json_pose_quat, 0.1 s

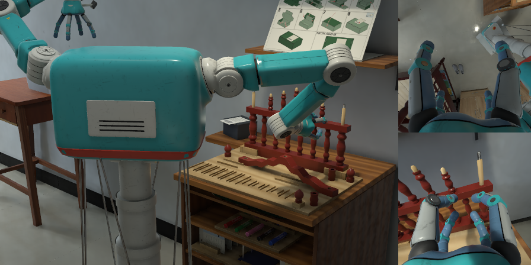R 330 -579 213, 76 -63 -19, -45 -29 -84, 37, tips 0 -26 123, 26 0 123, 0 25 123, -25 0 123. L 439 312 505, 0 0 -100, 0 -100 0, 126, tips 0 73 123, 73 0 123, 0 -73 123, -73 0 123. Base. Camera -1501 -368 746, 95 11 -30, 11 -99 -1
{"right": {"position": [0.330, -0.579, 0.213], "rotation": [0.107, -0.502, 0.584, -0.628], "gripper": 0.037, "thumb": [0.000, -0.026, 0.123], "index": [0.026, 0.000, 0.123], "middle": [0.000, 0.025, 0.123], "ring": [-0.025, 0.000, 0.123]}, "left": {"position": [0.439, 0.312, 0.505], "rotation": [0.001, 1.000, 0.000, -0.001], "gripper": 0.126, "thumb": [0.000, 0.073, 0.123], "index": [0.073, 0.000, 0.123], "middle": [0.000, -0.073, 0.123], "ring": [-0.073, 0.000, 0.123]}, "base": [0.000, 0.000, 0.000]}

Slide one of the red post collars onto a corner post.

{"right": {"position": [0.305, -0.580, 0.191], "rotation": [0.124, -0.482, 0.644, -0.581], "gripper": 0.038, "thumb": [0.000, -0.025, 0.123]}}
